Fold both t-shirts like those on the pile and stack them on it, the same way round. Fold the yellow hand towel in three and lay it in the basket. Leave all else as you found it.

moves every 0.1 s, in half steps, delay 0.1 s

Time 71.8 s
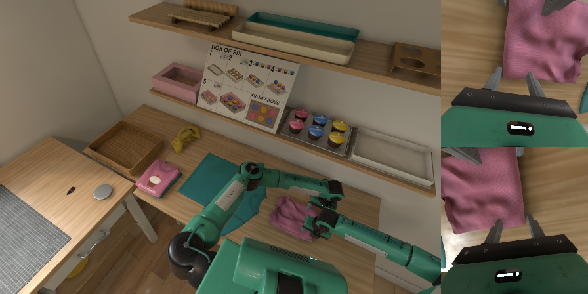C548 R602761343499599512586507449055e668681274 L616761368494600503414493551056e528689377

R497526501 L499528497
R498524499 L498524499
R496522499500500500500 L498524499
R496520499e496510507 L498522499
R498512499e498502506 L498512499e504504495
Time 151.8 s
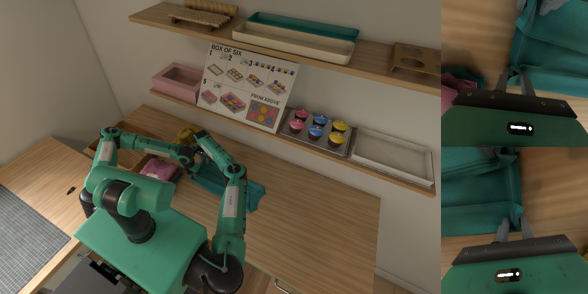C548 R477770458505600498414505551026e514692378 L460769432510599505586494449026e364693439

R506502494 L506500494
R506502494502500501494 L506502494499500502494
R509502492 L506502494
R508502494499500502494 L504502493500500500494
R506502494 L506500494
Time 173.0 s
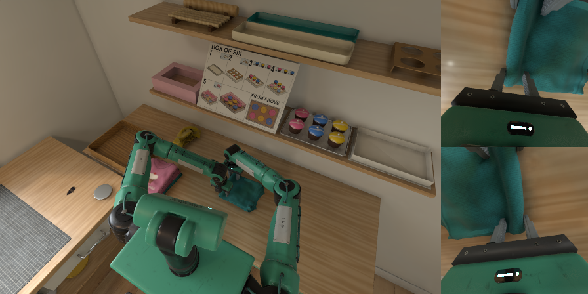C548 R520769428507600496414508551031e562687354 L503769402511599503586492449030e411685423

R506506494501500503494 L504504495501500503494
R506506494 L506504496
R504508495499500502493 L504504495501500503493
R506508494 L504504495
R504508493499500502492 L504506495500500500492
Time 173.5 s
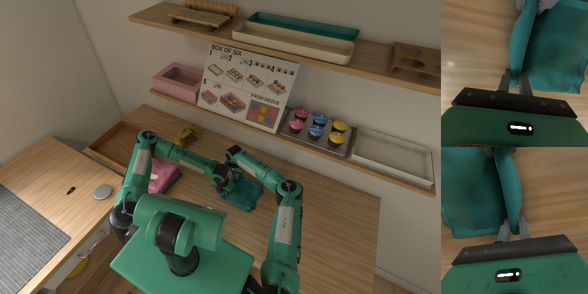C548 R521769428507600496414508551019e564687353 L504769401511599504586493449018e413685423

R506508494 L504506495
R506508494500500500493 L504506495499500502493
R508508494500500500493 L506506494499500502493
R509508492500500500495 L506508494499500502495
R509508492 L504508495500500500495
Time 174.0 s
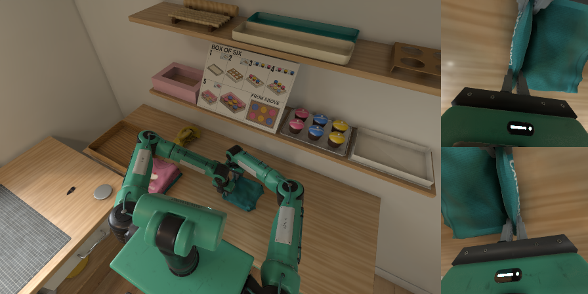C548 R522769427506600496414507551008e565687353 L505768400511599504586492449009e414685423

R509508492 L504508495
hold
L504508495
Le506500500
hold
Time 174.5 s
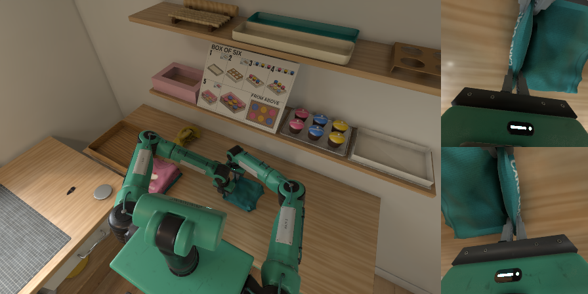C548 R522769427506600496414507551008e567687352 L506768400511599504586493449009e415685423

hold
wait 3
R504500493501504503500 L503500492501502503500
R506490489503506503500 L504492489501506504500
R507478485503506505500 L505482485503504505500
R506468483503502505500 L504472482
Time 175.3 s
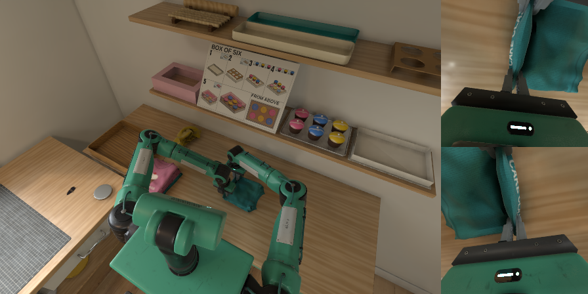C548 R523768426505600497415506552007e569686351 L506768400510599504585494447009e417684423

R504462480503500505500e527476488 L503462480503500503500
R503458478503500505500 L503458478503502505500
R503456478503500505500 L503456478503502505500
R506456477503500503500 L504456476503500505500
R506454475503500503500 L506454475503500503500e521472501
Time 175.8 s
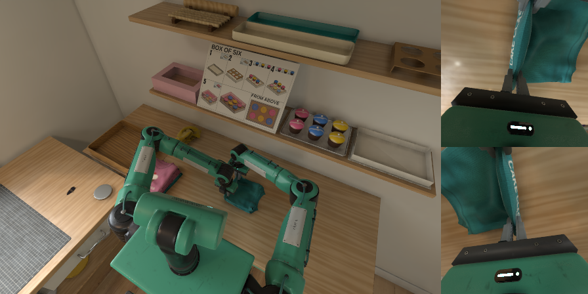C548 R524759422501600499415501553007e577680348 L507759395506600506584498446009e420679424

R508452471 L508452471503500505500e527470501
R509448467501500504500 L507448466
R508444465503500505500 L510446463501498503500
R508444463 L511444461503498503500
R509442461501498503500e532468475 L509442461
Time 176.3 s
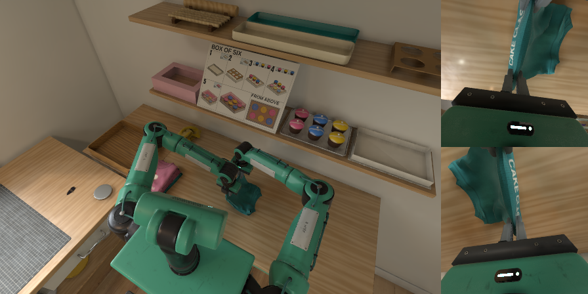C548 R526746415498600502415498553007e586674343 L509746388503600508585502447008e426672424

R509442461501498503500e530466474 L507442460501500503500
R507442460501500503500e527470475 L506442462501500504500e530460493
R504444461501502504500e528476473 L504442461503502505500
R507442460503506505500e528476472 L502444463503506503500
R506444456503510503500e527474471 L497446463503510503500
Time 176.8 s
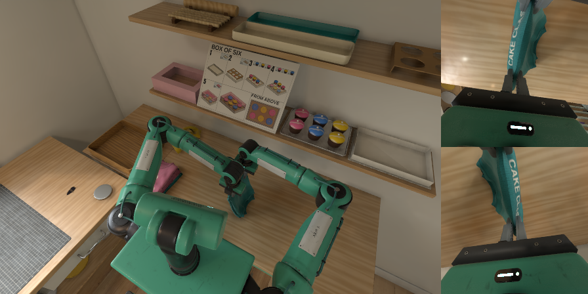C548 R528731406496600503415495553007e594665336 L511731379500599510585506447008e434662422

R508442456501514503500e528472467 L494442466501514503500
R508444456501518503500e525474468 L492442468501518504500
R510446457501522503500e527472465 L490444472503522505500
R511448461503522503500e524474466 L493446477503522503500
R512448464503524503500e521476467 L494450481503524503500
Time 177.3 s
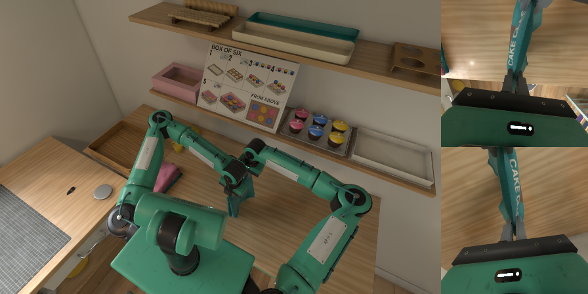C548 R530717395494600506423491564007e601657327 L510717371499599512577509436008e438653420

R513450468503526503500e519476468 L495450490503526503500
R514450471501530503500e517472468 L493450496503530503500
R516450472501534503500 L494450500503534503500
R516452472504536501500 L492454504504538501500
R514462471504538501500 L493462508504538501500
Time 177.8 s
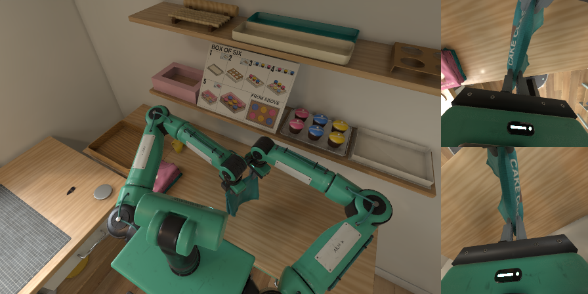C548 R534704387493599510442488580007e607650318 L509704369500599515558512420008e437646418

R511472472502538501500 L492472510504538501500
R509482478502536501500 L494482513501536503500
R507490479502536501500 L495488515502536501500
R506494481502536501500e503484484 L494492517502536501500
R505492478500536500500 L494494517502536501500
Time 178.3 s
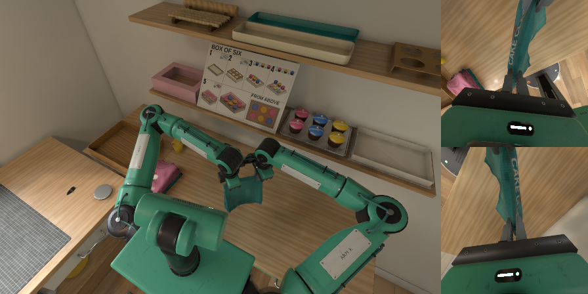C548 R538698381496599514471485595007e610645311 L508697372504599516529514405008e431646419

R503492478500538500500 L496494518502536501500
R501494477502538501500 L500492519502538501500
R501494477502540501500 L502492520502540501500
R499494477502540501500 L502494520502540501500
R497494476501540498500 L502496520502540501500
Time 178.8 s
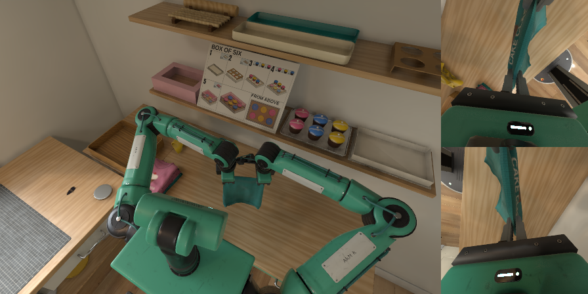C548 R539696376500599516504484599007e610641307 L508696377509598515496515401008e426649420

R497496478501538498500e493478496 L504494520502538501500
R494496479500538500500 L506494521502538501500
R494494479502540501500 L508494520503540499500e482512504
R494496479500540500500 L509496518503540499500e484512503
R492496480500538500500 L509496518502538501500e488514504
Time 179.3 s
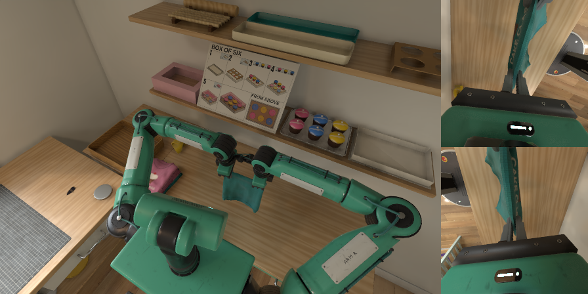C548 R538695371506599515538484591007e609636306 L509695383514598511462516409008e421653422

R491496482500536500500 L510496516500536500500e495514503
R490496484501536498500 L511494516500534500500
R490496484501534498500 L512496515502534501500
R488496485500532500500 L513496513502534501500
R490496486500532500500 L511496510503532499500
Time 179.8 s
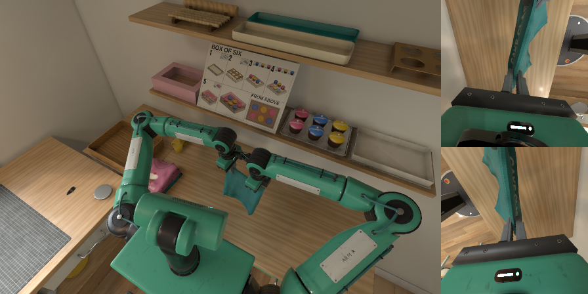C548 R536694367511599513565483574007e606631307 L513694388517598506435516426008e420656422

R490498486500530500500 L511496510503528499500
R489498488500528500500 L511496510500526500500
R491498491500526500500 L512496508500526500500
R492498493501522498500 L510496508502524501500
R492498493500520500500e485486506 L509498505502520501500
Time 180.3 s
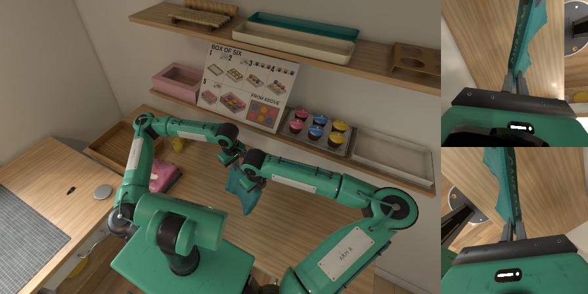C548 R533694365514599510582483555007e603628309 L516694391519598502418517445008e421659423

R492498491500518500500e488488504 L507498504500516500500
R492496493500516500500 L506498502500514500500
R494498494498512499500 L506496502502512501500
R497498495498508499500 L504496501502508501500
R499500496 L502498501500504500500
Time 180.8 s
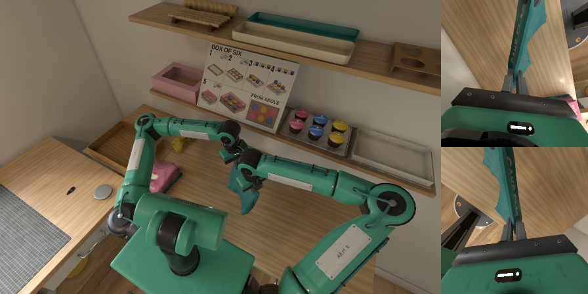C548 R531694364516598508589482542007e600625310 L518694392519598499411517458008e422660423

hold
hold
hold
hold
B500503505
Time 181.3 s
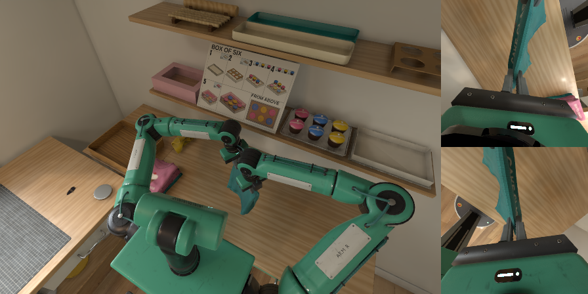C548 R531694364516598507590482541007e600625310 L518694392519598499410517459008e422660423

B499510516
B498520531
B496529544
L485496506501500498500 B495536556
B494542565
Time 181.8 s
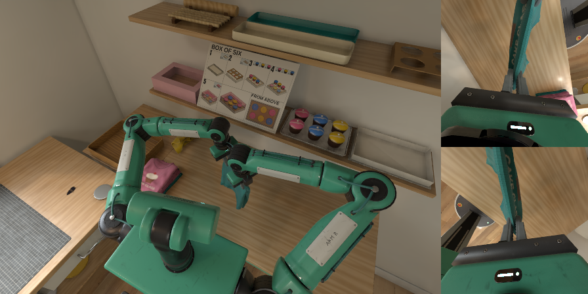C548 R519694371515599509586483547007e590625323 L504694399519598500414517453008e404660422

B494546573
R500498494500500500500 B493549577
B492550579
B492549577
B493546573
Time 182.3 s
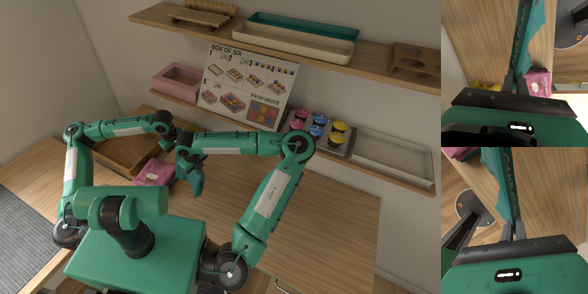C548 R469694390512598512572482568007e552624361 L448694412519598505428517432008e347660409

B494542566
B495536557
B496528545
B498520532
B499511518
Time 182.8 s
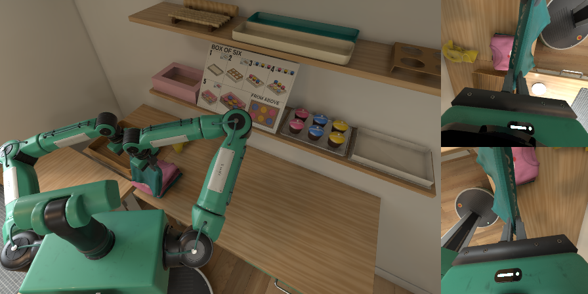C548 R423694394510598515555482582007e511624385 L397694411518598509445518418008e301660386

L507498498
hold
hold
hold
hold
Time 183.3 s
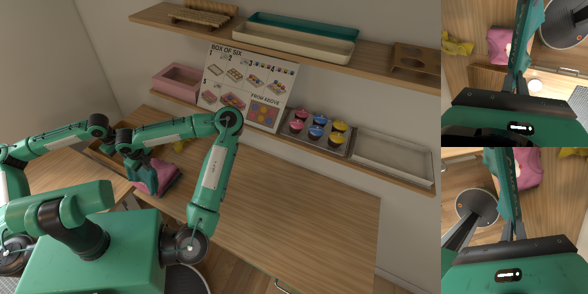C548 R419694394509598515552482583007e506625387 L393694410517598510447517417008e295660382

hold
hold
hold
R503498499500500500500 L503498499500500500500
R501498498 L501498498
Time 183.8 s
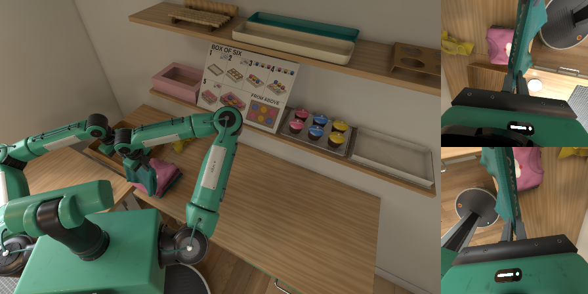C548 R418694394509598515552482583007e505624387 L392694410517598510447517417008e295660382

hold
hold
hold
hold
hold
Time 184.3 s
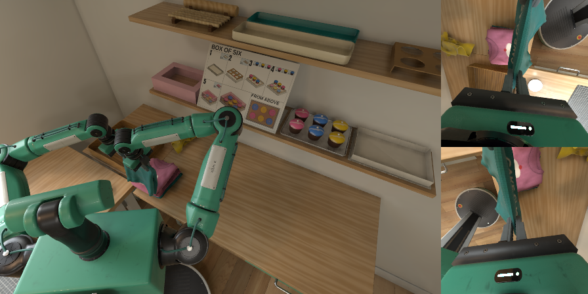C548 R418694394509598515553482583007e505624387 L392694410517598510447518417008e295661382

hold
hold
hold
hold
hold
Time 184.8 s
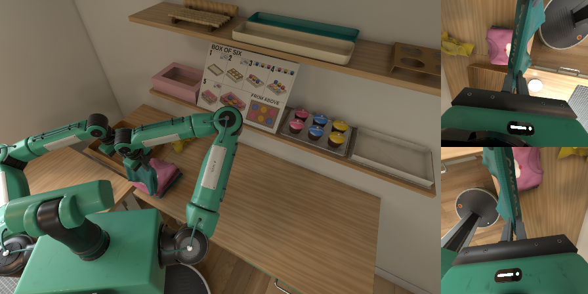C548 R418694394509598515553482583007e505624387 L392694410517598510447517417008e295661382

hold
hold
hold
hold
hold
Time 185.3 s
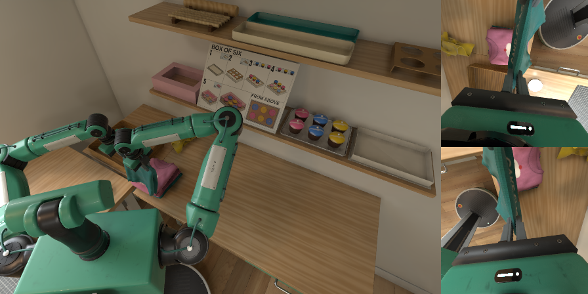C548 R418694394509598515553482583007e505624387 L392694410517598510447517417008e295661382

R507500511503498497500 L505498510505496497500
R513502525509496492500 L512500527510496495500
R518504540514496490500 L516500541515496492500
R520504547516496489500 L518502548518496489500
R524502554519498487500 L522502554521496488500
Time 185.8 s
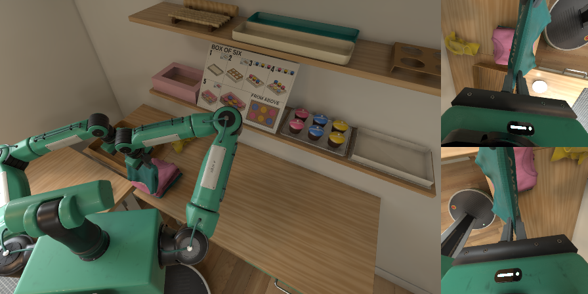C548 R420694399513597521551476582007e505624387 L394694415520597516448524418008e296662382

R525504559521498486500e492494499 L525502559521498486500
R527504564522498484500e490492499 L525502563524498485500
R529504566524498485500 L526504568526498485500
R528504568525498483500 L527504570527496484500
R529504571527498484500 L527502570527496484500e508526507
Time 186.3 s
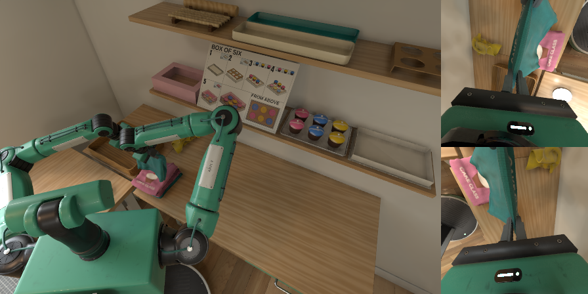C548 R426696415523590538547455576007e504623387 L399696431530589534453545424008e297666384

R529504571527498484500 L527504570527498484500e510526508
R530504569525498483500 L527502570527498484500e511526506
R529504566525498483500e488508504 L526504568525498483500e511530506
R527504564524498485500e488506504 L523502563524498485500
R525500559521498486500 L523498558523498487500
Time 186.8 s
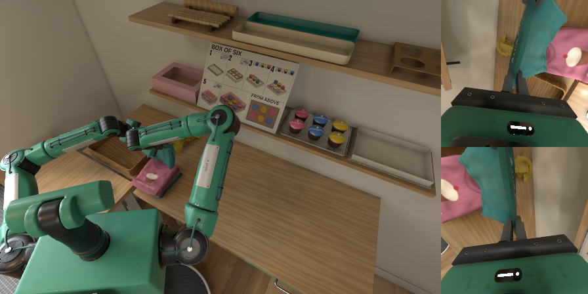C548 R433698433534575557538434565007e501624388 L406698449541575552461566435008e299673386

R523504552519498487500 L521504551521498488500
R521502545518498489500 L518500546518498489500
R516502539516498490500 L516500541516498489500
R513500530511498491500 L513498530511498491500
R510500520508500494500 L508498520508498494500
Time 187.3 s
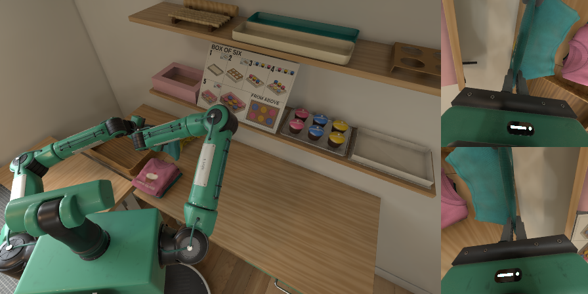C548 R438699447539561569531421553007e499624390 L411699463547561564468579448008e303679387

R506498508506500496500 L503496509
hold
hold
hold
hold
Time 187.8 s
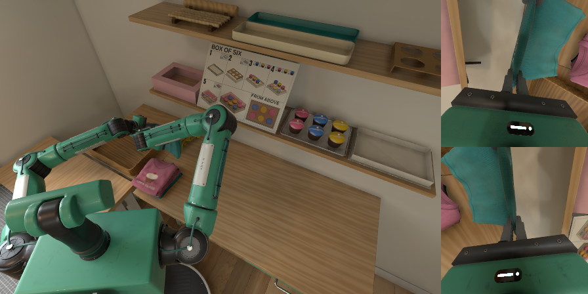C548 R439699450541557571529418550007e498625390 L412699466548558566470581450008e304681388

R503500499
hold
hold
hold
hold
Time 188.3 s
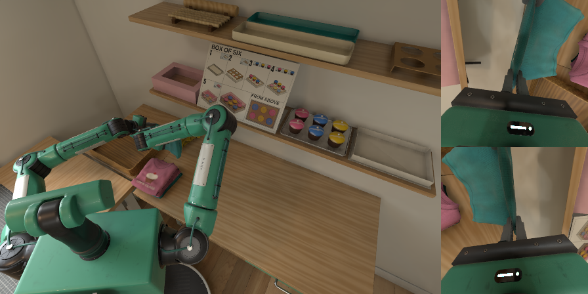C548 R439699450541557571529418550007e498625390 L412699466548558566470581450008e304681388

hold
hold
hold
hold
hold
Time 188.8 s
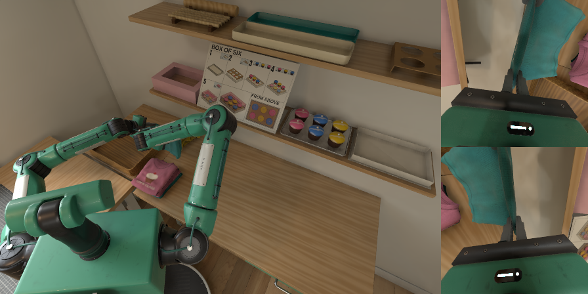C548 R439699450541557571529418550007e498625390 L412699466548558566470581450008e304681388

hold
R501508496 L498506499
R501518496 L499516497503498497500
R499528496501500498500e485512512 L497526497
R499532496 L497532497
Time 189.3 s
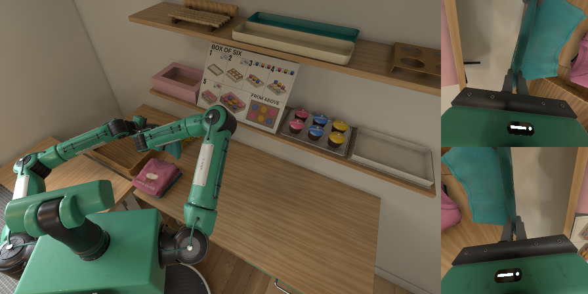C548 R439701450541557571529418549007e498626391 L412701466548557566471582451008e303682387

R497534495 L495532496
R498536493501500498500 L496534494
R497536491 L496534492503500499500
R497534489 L494534492
R494532485 L492532487
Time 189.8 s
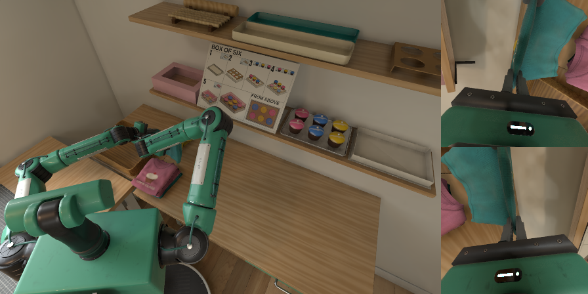C548 R438710449541557571529418549007e494630394 L411709465549556567471583452008e302688386

R492532480 L489530482
R489530475501500498500 L487528477
R486526472e475514511 L484524473
R483520469e476508509 L483520469498498499500
R482516465498500499500e479508508 L479516468
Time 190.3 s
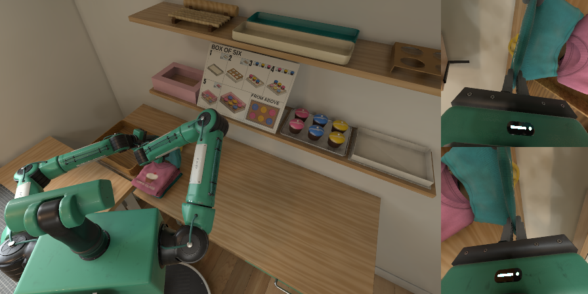C548 R435718445541556572529417548007e490634397 L409717460549556567471583452008e298693383

R481512462496500501500 L478510465497498501500
R481512462495500503500 L478510463495500503500
R479512461495500503500 L478510463495500503500
R479512461495498503500 L478512463495498503500
R481514462494498500500 L478512463495498503500e476498484
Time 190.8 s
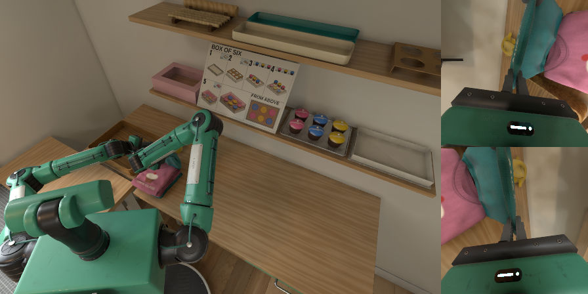C548 R430721436540559570530419551007e486636398 L404721452548559565470581450008e292695379

R481516462494500500500 L478514463495498503500e478496484
R481518462495500503500 L478516463495498503500
R481520462495500503500 L480520464495500503500
R483520463496500501500 L480520466495500503500
R484522465496500501500 L482520467
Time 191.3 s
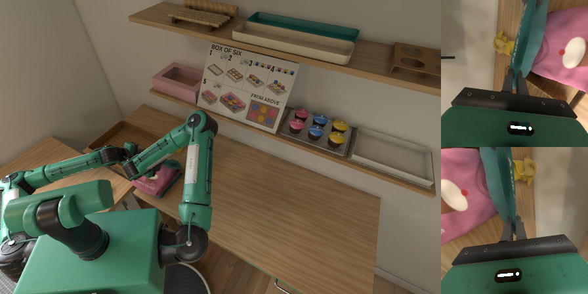C548 R425726427538563567532422554007e481639400 L398726442546563563468578446008e286695374

R484522467495500503500 L482520467496498501500
R485522468 L483522469496498501500
R485524468496500501500e475516506 L482522471497498503500
R485526468 L482524471497498503500
R485528468496500501500 L483526469
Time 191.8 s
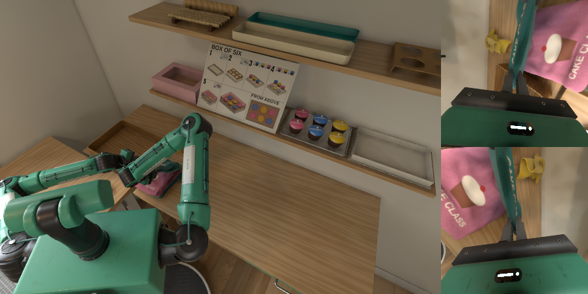C548 R420731419538566565533425557007e475643402 L394731435545565561467575443008e282697369

R485528468 L483528469496500501500
R485530468496500501500 L485528470
R487530468 L484530472497498501500
R489530471497498501500 L484530472497498501500
R488530473497498501500 L487526475
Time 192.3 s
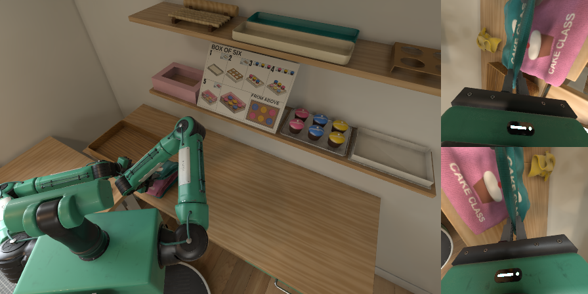C548 R416739412537568563534427559007e469649403 L389739427544568559466574442008e277700364

R489526475 L489524477497498501500
R493522477 L489522482
R496516482498500499500 L492516485
R498512487 L496512488
R501508492
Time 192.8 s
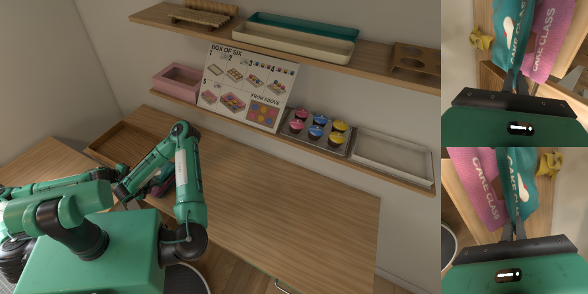C548 R413745406536569563535427559007e464655404 L386745422544569558465572441008e275702360

R502504494498500499500
hold
R503498497
hold
hold
hold
